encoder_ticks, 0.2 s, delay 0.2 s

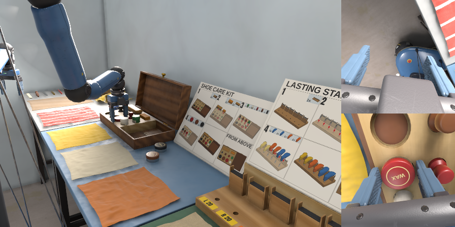R joints 6 14 84 0 -97 129, 518 -259 62, 0 0 -100, 71 -71 0, 60. L joints 16 19 96 0 -114 -16, 519 339 167, 0 0 -100, 0 -100 0, 94. Torso joints 722. Base. Camera -808 -805 548, 93 20 -31, 21 -98 0
2112,2202,3000,2048,941,3521,60,2227,2259,3135,2048,750,1869,94,722,0,0,2048

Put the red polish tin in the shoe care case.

2134,2175,3110,2043,861,3498,60,2227,2259,3137,2048,749,1869,94,722,0,0,2048
